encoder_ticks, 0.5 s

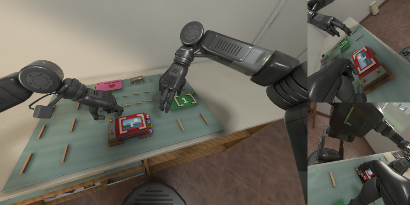R joints 112 26 -89 78 137 -98 -85, 467 -73 117, -6 0 -100, -80 60 5, 96, tips 15 -10 124, 24 104 125, 6 105 125, -10 40 66, -22 39 59. L joints 103 65 -79 121 109 -66 -20, 415 176 73, -3 2 -100, -25 97 3, 18, tips 17 -24 107, 17 -70 109, 6 -43 74, -10 -40 66, -21 -39 59. Torso joints 148. Base. Head 0 36. Camera 190 2 421, 66 0 -75, 0 -100 0
3326,2348,1040,2939,3612,939,1086,96,15,-10,124,24,104,125,6,105,125,-10,40,66,-22,39,59,3219,2792,1149,3430,3288,1291,1823,18,17,-24,107,17,-70,109,6,-43,74,-10,-40,66,-21,-39,59,148,0,0,2048,2049,2458

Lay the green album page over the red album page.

3354,2494,1006,3061,3557,1187,1386,96,15,-10,124,24,104,126,6,105,125,-10,40,65,-21,39,59,3290,3011,1230,3514,3333,1216,1941,18,17,-24,107,17,-71,108,7,-43,74,-10,-40,66,-21,-39,59,149,0,0,2048,2049,2458
